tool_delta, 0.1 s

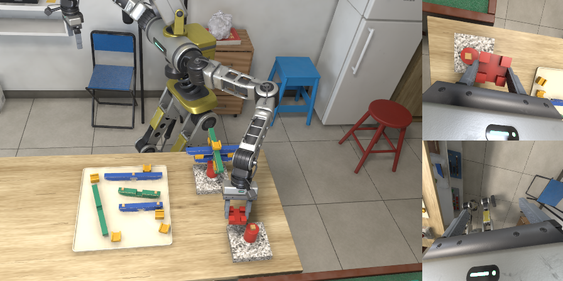R -506 861 1480, 0 100 0, -54 0 84, 110. L 190 1044 745, 2 94 -34, -100 0 -5, 57. Base. Camera 1204, 7 69 72, 100 -10 0

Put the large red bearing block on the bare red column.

R500500500 L506453502504500491490 B500500500
